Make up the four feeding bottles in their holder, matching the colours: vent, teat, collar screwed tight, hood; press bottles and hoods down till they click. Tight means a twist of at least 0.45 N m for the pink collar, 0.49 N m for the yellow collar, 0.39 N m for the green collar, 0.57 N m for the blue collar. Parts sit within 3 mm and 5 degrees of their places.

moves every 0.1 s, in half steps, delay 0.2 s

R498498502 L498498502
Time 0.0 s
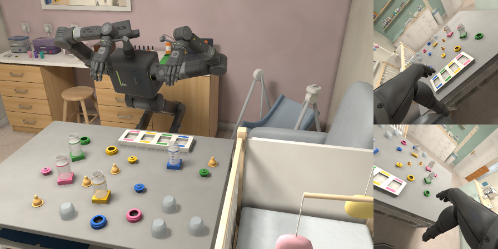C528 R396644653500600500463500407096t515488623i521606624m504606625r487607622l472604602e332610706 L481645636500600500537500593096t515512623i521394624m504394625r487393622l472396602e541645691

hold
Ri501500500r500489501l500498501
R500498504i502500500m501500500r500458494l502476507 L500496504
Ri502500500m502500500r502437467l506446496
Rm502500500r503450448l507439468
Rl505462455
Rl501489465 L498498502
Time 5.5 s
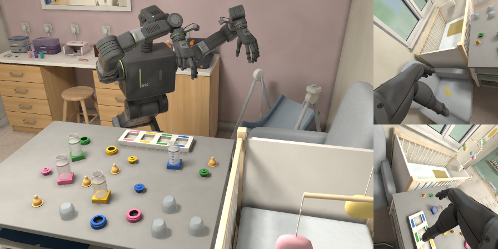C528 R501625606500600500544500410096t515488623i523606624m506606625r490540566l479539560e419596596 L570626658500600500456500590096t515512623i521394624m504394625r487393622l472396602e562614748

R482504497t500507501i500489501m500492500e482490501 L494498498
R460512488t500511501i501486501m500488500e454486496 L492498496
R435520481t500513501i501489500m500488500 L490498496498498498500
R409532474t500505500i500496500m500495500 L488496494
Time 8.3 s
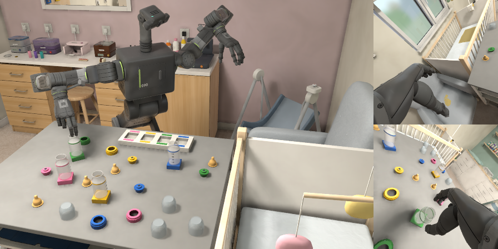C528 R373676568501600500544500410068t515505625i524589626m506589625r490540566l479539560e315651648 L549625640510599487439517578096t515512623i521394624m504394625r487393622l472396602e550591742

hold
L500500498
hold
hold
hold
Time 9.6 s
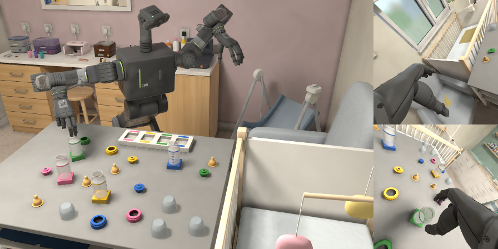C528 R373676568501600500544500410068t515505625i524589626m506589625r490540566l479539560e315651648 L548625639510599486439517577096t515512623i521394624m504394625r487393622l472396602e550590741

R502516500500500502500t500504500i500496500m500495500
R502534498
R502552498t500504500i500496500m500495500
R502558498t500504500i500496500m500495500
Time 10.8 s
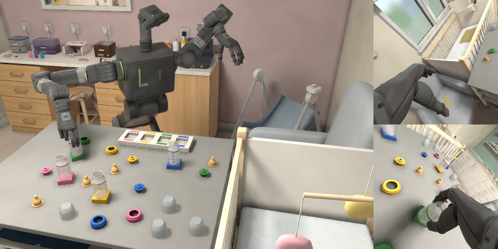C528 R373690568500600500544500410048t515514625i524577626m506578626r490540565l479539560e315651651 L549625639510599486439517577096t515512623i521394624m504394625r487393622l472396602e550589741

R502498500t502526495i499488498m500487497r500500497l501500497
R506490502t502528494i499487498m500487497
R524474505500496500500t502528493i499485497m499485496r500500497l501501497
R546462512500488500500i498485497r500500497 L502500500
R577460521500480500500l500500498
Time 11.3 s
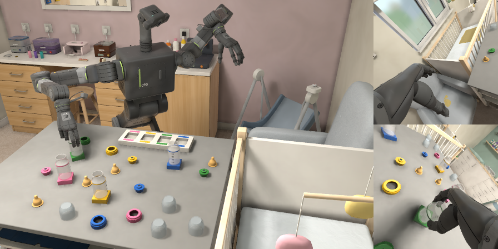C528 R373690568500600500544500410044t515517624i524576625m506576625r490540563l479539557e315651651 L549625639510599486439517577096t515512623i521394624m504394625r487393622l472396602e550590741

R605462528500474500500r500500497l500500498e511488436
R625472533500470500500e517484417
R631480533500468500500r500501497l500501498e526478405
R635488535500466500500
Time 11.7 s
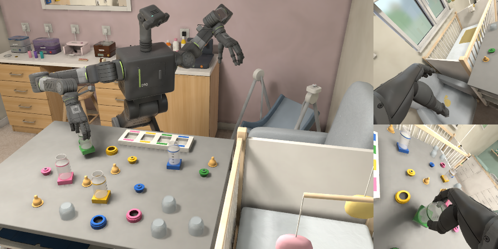C528 R388683572500600500555500416044t515517624i524576625m506575625r491540560l479540554e316649642 L549625639511598486439517577096t515512623i521394624m504394625r487393622l472396602e550590741

R635490537500464500500
R633494537500466500500r499501499l500501499
R635494537500466498500
R637496538500466498500
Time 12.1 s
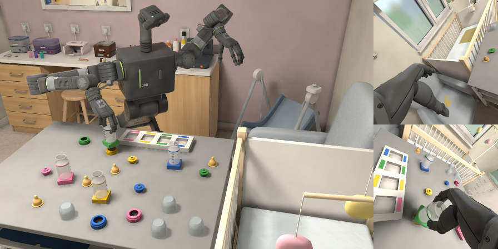C528 R414680579499600499573500431044t515517624i524576625m506575625r491541557l479541552e323643622 L549625639510599486439517577096t515512623i521394624m504394625r487393622l472396602e550590741

R633498537500466500500r500502499l500500499e604466394
R635500537500466500500e616462403
R631500535500468498500
R619506533500470498500
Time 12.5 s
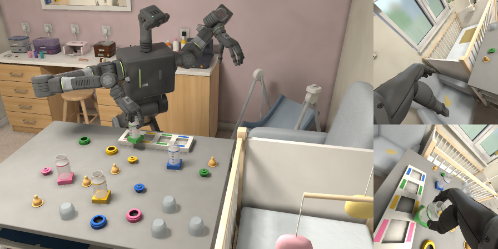C528 R441680587499600500587501451044t515517624i524576625m506575625r490542556l478542551e342636598 L549625639511599486439517577096t515512623i521394624m504394625r487393622l472396602e550590741

R599510530500474498500
R567510521500482498500
R540506512500490498500
R516502505
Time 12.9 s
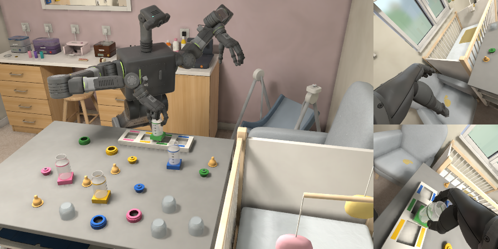C528 R466681594499600500595501470044t515517624i524576625m506575625r490543556l478541551e365632584 L549626639510599486439517577096t515512623i521394624m504394625r487393622l472396602e550590741

L496498502500500498500
hold
L498498500
hold
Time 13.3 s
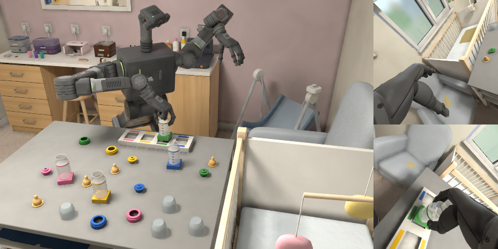C528 R471682596500600500597500474044t515517624i524576625m506575625r490543556l478541551e371632582 L549626639511599486439517577096t515512623i521394624m504394625r487393622l472396602e550590741

hold
R498498500
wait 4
R496498502
hold
R496498500
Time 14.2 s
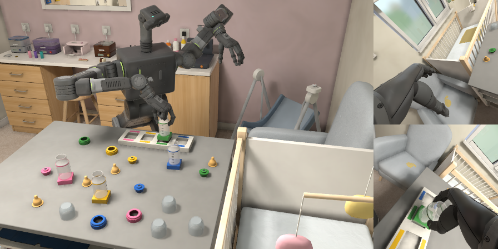C528 R471682595500600500597500474044t515517624i524576625m506575625r490543556l478541551e371632582 L549626638511598487439517577096t515512623i521394624m504394625r487393622l472396602e550590741

hold
hold
hold
R498502500500496500500
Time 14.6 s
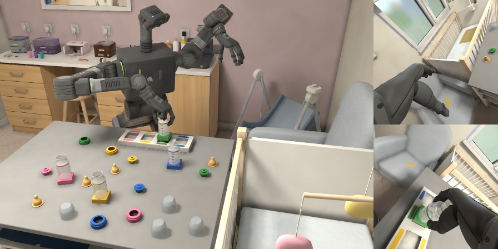C528 R471682595500600500597500474044t515517624i524576625m506575625r490543556l478541551e370632582 L549626638511598487439517577096t515512623i521394624m504394625r487393622l472396602e550590741

R498508500500494500500
R498514498500494500500
R498514498
R498508500
hold
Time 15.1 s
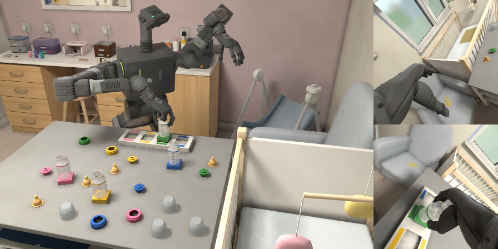C528 R471684595500600500597500478044t515517624i524576625m506575625r490543556l478541551e370634582 L549626638511598486439517577096t515512623i521394624m504394625r487393622l472396602e550590741

hold
Rt501528493m501486496
hold
R498500500t501531492i498483496m500484495
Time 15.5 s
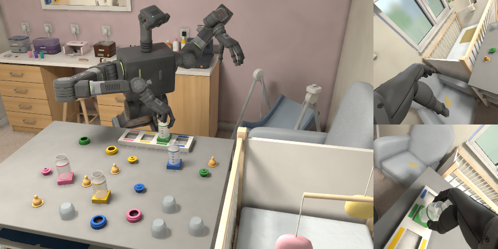C528 R471685595500600500598500478044t515517624i524576625m506575625r490543556l478541551e370634582 L549626638511598486439517577096t515512623i521394624m504394625r487393622l472396602e550590741

R498508500e498498500
R498516502t502532491
R496524502
R496524502
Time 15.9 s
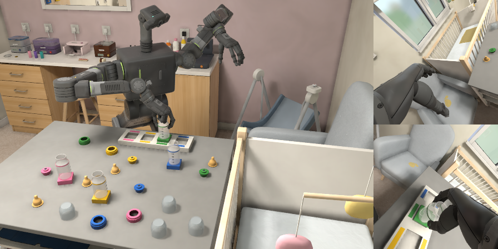C528 R471686595500600500598500478044t514517624i524575625m506575625r490543556l478541551e370634582 L549626638511598487439517577096t515512623i521394624m504394625r487393622l472396602e550590741

R494524502
R494528500
R492530500
R492530500
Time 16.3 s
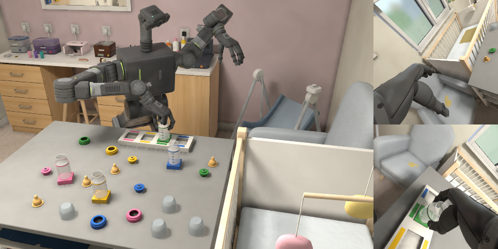C528 R471688595501600499598498478043t514517624i523575625m506575625r490543556l478541551e370635582 L549625639511598486439518577096t515512623i521394624m504394625r487393622l472396602e550590741

hold
hold
hold
R496516500t502516497i499491499m500491498
R498504500t500499500i500499500m500499500
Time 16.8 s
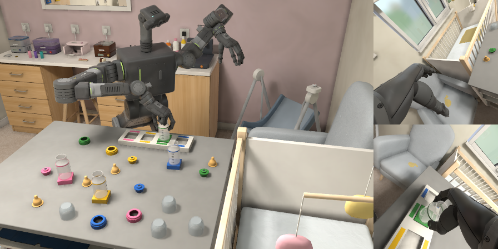C528 R471689595502600499598498478043t514517624i523576625m506575624r490543556l478541551e369636582 L549626639511598486439518577096t515512623i521394624m504394625r487393622l472396602e550590741

R500502500i500501500m500501500
R498502500t500499500i500502500m500501500
R496496502t500499500i500502500m500502500
R498484502t500498500i500503500m500503500
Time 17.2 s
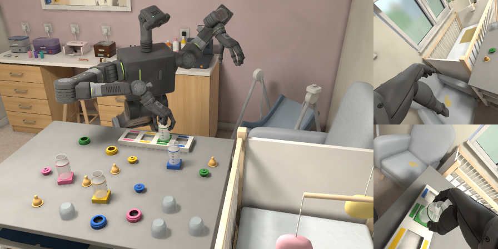C528 R471689595500600500598500478047t514514624i524577625m506577625r490543556l478541551e370636582 L549626638511598487439517577096t515512623i521394624m504394625r487393622l472396602e550590741

R498454502t500492500i500509500m500509500r500498504l500499503
R498424500t501490500i500512500m500513500
R496394500i500508500m500508500r500498507l501498506e496448510
R496376500e500440512
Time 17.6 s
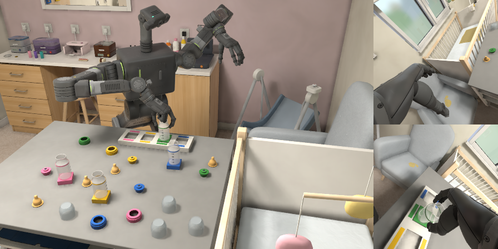C528 R470683595500600500598500478059t514510624i524584625m506584625r490542558l478541552e370634582 L549626638511598486439518577096t515512623i521394624m504394625r487393622l472396602e549590741

R496376502r500500504l500500503e504442512
R498394502r500500502l500500502e506450512
R498426502r500500502
R498456500
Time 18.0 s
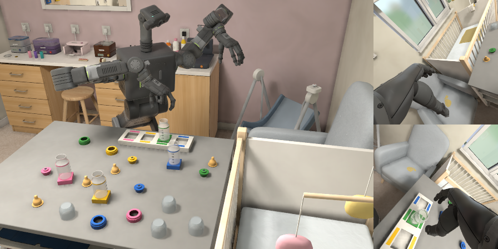C528 R470659595500600500598500478070t515504624i524590625m506589625r490541564l478539557e370623584 L549625639511598486439518577096t515512623i521394624m504394625r487393622l472396602e549589741

R498478500r500500501l501500501
hold
hold
hold
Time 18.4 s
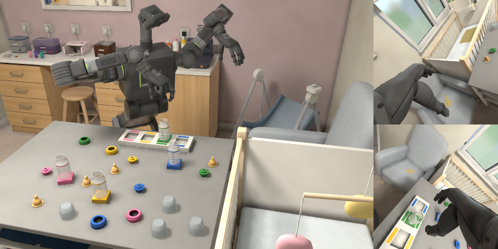C528 R470651595500600500598500478071t515504624i524590625m506589625r490541565l479539559e370618585 L549626638511598487439517577096t515512623i521394624m504394625r487393622l472396602e550589741

hold
hold
R500502500
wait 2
R498498500
hold
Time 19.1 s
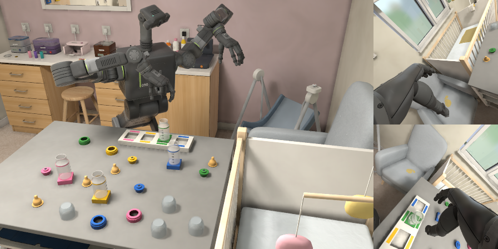C528 R470651595500600500598500478071t515504624i524590625m506589625r490541566l479539559e370618585 L549626638511598486439517577096t515512623i521394624m504394625r487393622l472396602e550589741

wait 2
R500500506504500500500
R503500514512502498500
R507500524520504495500
R509500532528508493500
R510498542536510493500e498508498
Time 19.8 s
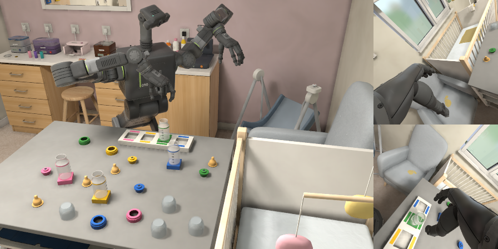C528 R471652597501600505597501477071t515504624i524590625m506589625r490541566l479539559e371618585 L549626638511598486439517577096t515512623i521394624m504394625r487393622l472396602e550589741

R514494551546512492500e500508498
R516488557556514492500e500510498
R518480561564518493500e498516494
R519470563572522495500e500518494
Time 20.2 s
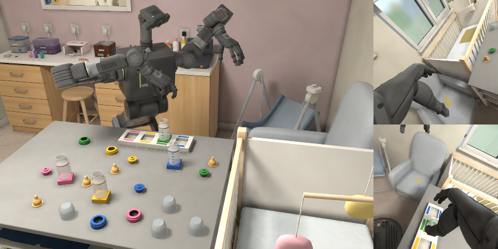C528 R474651607507594532595503470071t515504624i524590625m506589625r490541566l479539559e371620585 L549626638511598487439517577096t515512623i521394624m504394625r487393622l472396602e550590741

R522460561582526497500e498522494
R522448555590528500500e496520496
R524438545598530502500e498522496
R525432531604530508500e500526494
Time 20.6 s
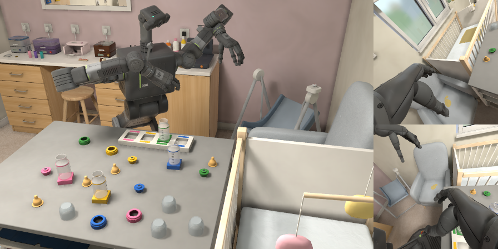C528 R478643621518565574590519461071t515504624i524590625m506589625r490541566l479539559e371624584 L549625638511598486439518577096t515512623i521394624m504394625r487393622l472396602e549590741

R527426513612532513500e500530494
R528422493617532517500e498532494
R529426473623532521500e496530496
R530436449629532527500e496534496
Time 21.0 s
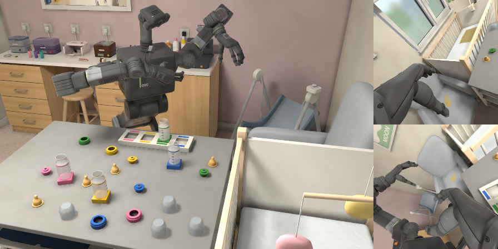C528 R485627627536501593579553469071t515504624i524590625m506589625r490541566l479539559e371628583 L549626638511598486439517577096t515512623i521394624m504394625r487393622l472396602e549589741

R529448429635530531500e496532498
R528470413637528534500e496534498
R528492401639526534500e496534498
R526516391641526534500e498530498
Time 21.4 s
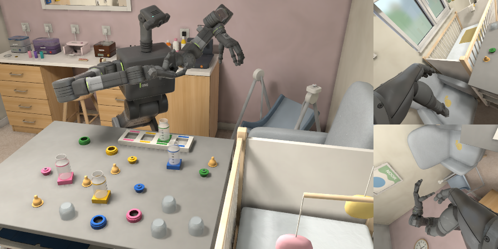C528 R492612614560440552563576516071t515504624i524590625m506589625r490541566l479539559e370635582 L549626638511598486439517577096t515512623i521394624m504394625r487393622l472396602e549590741

R527530375641530534500
R528530355637540530500
R520524351627548525500
R510530360621550521500
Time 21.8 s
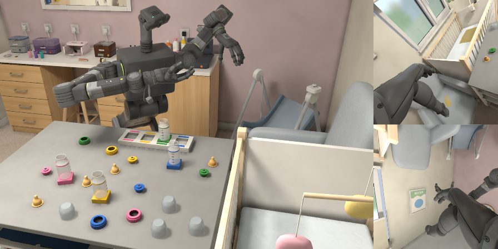C528 R499616587578444473556546569071t515504624i524590625m506589625r490541566l479539559e370640581 L549626638511598486439517577096t515512623i521394624m504394625r487393622l472396602e550590741

R497536378617550519500e522482495
R486548403612548515500e526484495 L498498502
R477550427606548512500e520482497
R474554451602546512500e524488495
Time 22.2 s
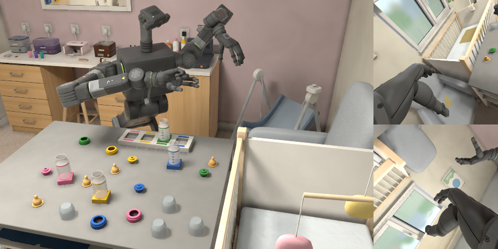C528 R500626557563504423577496563071t515504624i524590625m506589625r490541566l479539559e374639580 L549626638511598487439517577096t515512623i521394624m504394625r487393622l472396602e549590741

R469546469596544512500
R469544487588542514500
R466538501580540513500
R467530513574538513500
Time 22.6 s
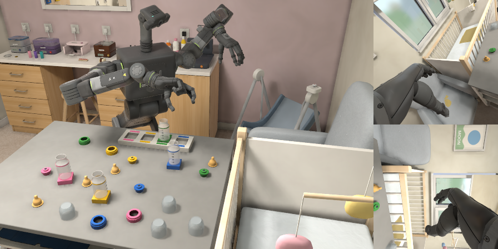C528 R494639548536563431593472522071t515504624i524590625m506589625r490541566l479539559e379636579 L549626638511598487439517577096t515512623i521394624m504394625r487393622l472396602e549590741

R467522521566536513500
R471516527558532512500
R473512527550526512500
R475506525544524512500
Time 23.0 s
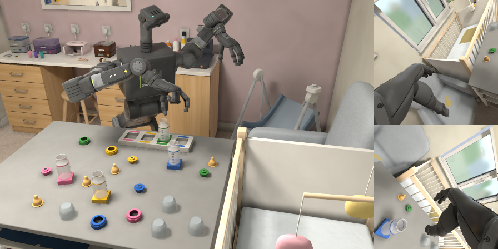C528 R487647552514592464596479484071t515504624i524590625m506589625r490541566l479539559e383633579 L549626638511598487439517577096t515512623i521394624m504394625r487393622l472396602e549590741

R479502525536520511500
R483500521528516509500
R487500518522510507500
R490498512514506505500
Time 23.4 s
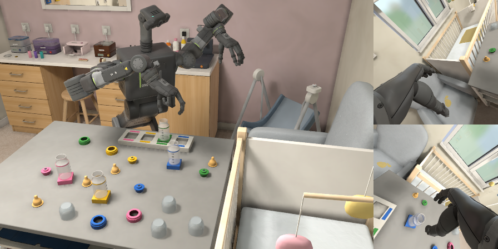C528 R482649558503600491593494465071t515504624i524590625m506589625r490541566l479539559e385631579 L549626638511598487439517577096t515512623i521394624m504394625r487393622l472396602e549590741

R494498508508504502500
hold
hold
hold
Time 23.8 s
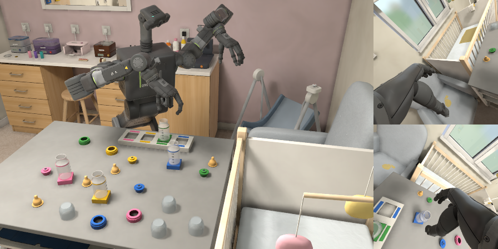C528 R480649560500600500592500460071t515504624i524590625m506589625r490541566l479539559e386630579 L549626638511598487439517577096t515512623i521394624m504394625r487393622l472396602e549590741

hold
hold
R498496502
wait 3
R498502500498496500500t500501500i500499500
R498508498498492500500
R500528488500480500500
R503550478500466500500
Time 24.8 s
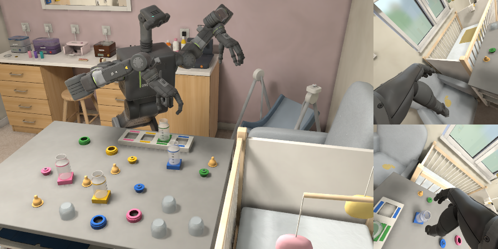C528 R480649560500600500592500461070t515504624i524589625m506589625r490541566l479539559e386630579 L549626638511598487439517577096t515512623i521394624m504394625r487393622l472396602e549590741

R507574468500450500500
R509586464500440500500
R509586464500440500500
R507576468498448498500
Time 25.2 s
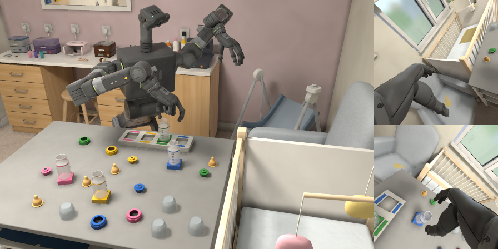C528 R481659556500600500598500482070t515504624i524589625m506589625r490541566l479539559e387637578 L549626639511598487439517577096t515512623i521394624m504394625r487393622l472396602e549590741

R505550478498462498500
R502530488498476500500
hold
R498502500
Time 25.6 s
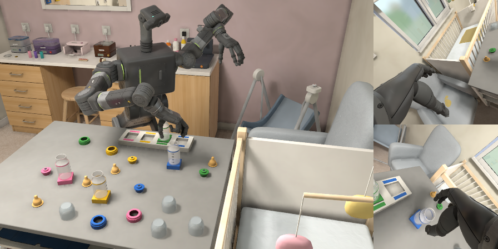C528 R483674550500600500598500518070t515504624i524589625m506589625r490541566l479539559e395647577 L549626638511598487439517577096t515512623i521394624m504394625r487393622l472396602e549590741

R498498502500500500500
hold
hold
hold
R498512500t500507500i500494500m500495500
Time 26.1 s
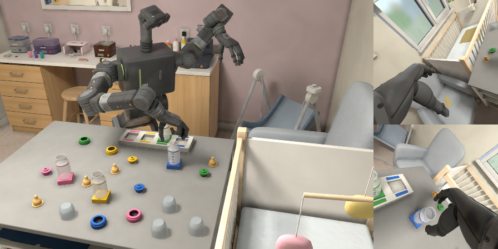C528 R484676549500600500597500523070t515504624i524589625m506589625r490541566l479539559e396647577 L549626638511598487439517577096t515512623i521394624m504394625r487393622l472396602e549590741

R498530500e494510500
R498552500t500507500i500494500m500495500e492520502
R498558500t500505500i500495500m500495500
R498552502t500505500i500495500m500495500
R498538502i500495500m500496500
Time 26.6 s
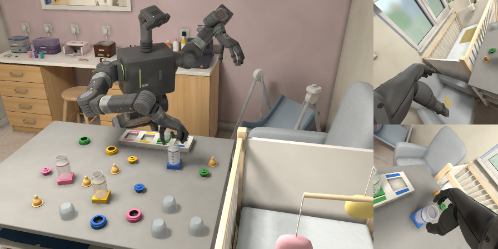C528 R484682549500600500597500523058t515511624i524583625m506585625r490541566l479539559e395649577 L549626638511598487439517577096t515512623i521394624m504394625r487393622l472396602e549590741

R498520500t500504500i500495500m500496500
R498508500i500495500m500496500
Rt500499500i500501500m500496500
Rt500504500i500498500m500499500
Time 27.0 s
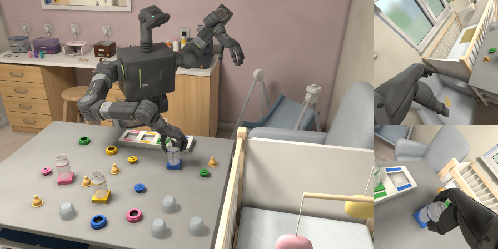C528 R484690549500600500597500523048t515516624i524578625m506579625r490541565l479539559e395654578 L549626638511598487439517577096t515512623i521394624m504394625r487393622l472396602e549590741

Rt501515498i499493499m500495499r500500498l500500498
Rt502525495i499487498m500490497r500500497
R498496504t502527494i498486498m500488497l501500497
R500490508t502527494i498485498m500487497r500500497
R503476526500502500500i498485497r500500497l501501498
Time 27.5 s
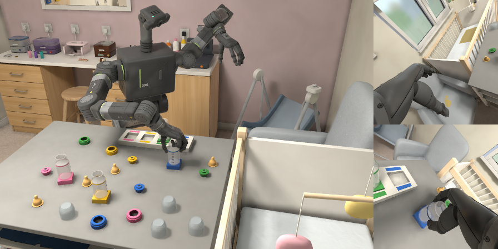C528 R484691549500600500597500523044t516518624i524577625m506577625r490541564l479539558e395654578 L549626638511598487439517577096t515512623i521394624m504394625r487393622l472396602e549590741

R506462548l500500498
R511452579500504498500r500500497l500500498
R514454599500506500500e478478499
R517466613500508500500r500501497l500501498
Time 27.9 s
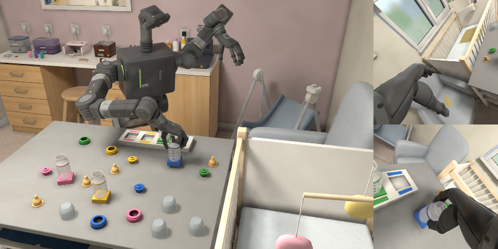C528 R485687553500600500598500522043t515518624i524576625m506577625r490540560l479540555e393653578 L549626638511598487439517577096t515512623i521394624m504394625r487393622l472396602e549590741

R519480617500508500500
R518496611502508500500
R514506595502506500500r499501499l500501499
R509508566
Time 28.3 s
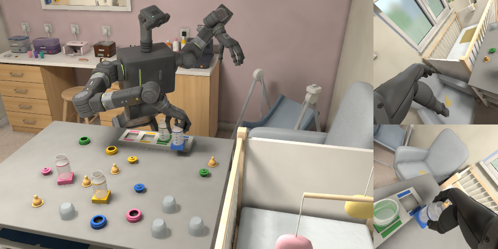C528 R488680575500600499599500517043t515518624i524576625m506576625r490541557l479540552e390649578 L549626639511598487439517577096t515512623i521394624m504394625r487393622l472396602e549590741

R504506540500502500500
R501502516r500501499l500501499
hold
hold
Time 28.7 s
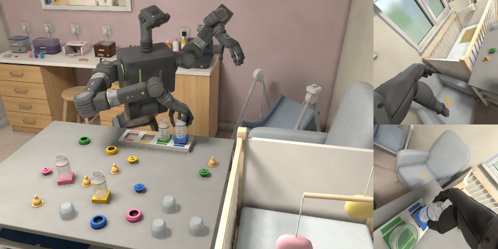C528 R491682589500600500599500514043t515518624i524576625m506576625r490542557l478541552e391650578 L549626639511598487439517577096t515512623i521394624m504394625r487393622l472396602e549590741

hold
hold
R498502500
R498508500502498498500
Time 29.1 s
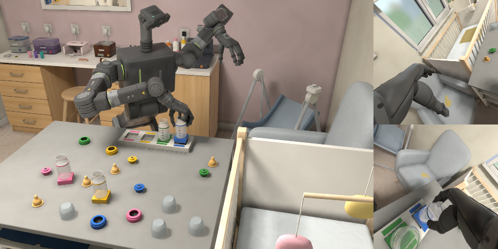C528 R491682590500600500599500514043t515518624i524576625m506576625r490543556l478542551e392650578 L549626638511598487439517577096t515512623i521394624m504394625r487393622l472396602e549590741

R498514500
R498514502
R498508502
hold
